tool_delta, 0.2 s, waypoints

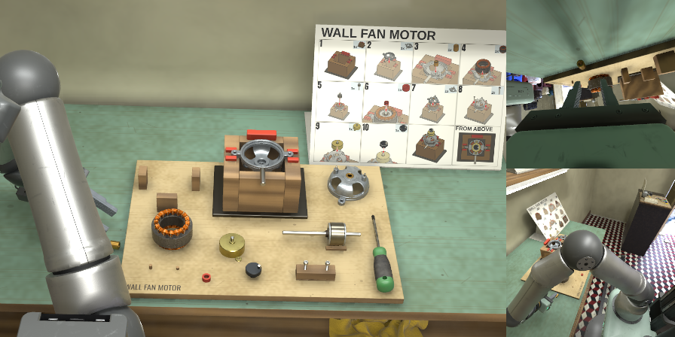R -232 1129 1143, 80 58 -15, 25 -10 96, 36. Base. Camera 1191, 3 65 76, 100 -4 0

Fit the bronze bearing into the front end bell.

R517488496500494487500 B500500500
